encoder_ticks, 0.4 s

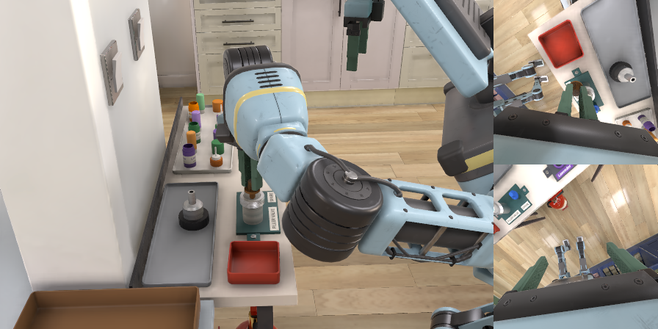R joints 163 31 -82 96 -52 111 -105, 412 -132 1131, 0 0 -100, 0 -100 0, 110. L joints 146 37 -89 92 -72 103 -53, 534 197 994, 0 0 -100, 94 -34 0, 13. Torso joints 285. Base. Camera 255 940 1477, 31 -81 -49, -94 -34 -3
3903,2397,1115,3141,1459,3314,856,110,3710,2473,1035,3093,1228,3222,1442,13,285,0,0,2048

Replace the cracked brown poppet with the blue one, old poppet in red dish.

3903,2397,1115,3139,1459,3315,856,110,3703,2619,1010,3206,1211,3206,1401,8,284,0,0,2048
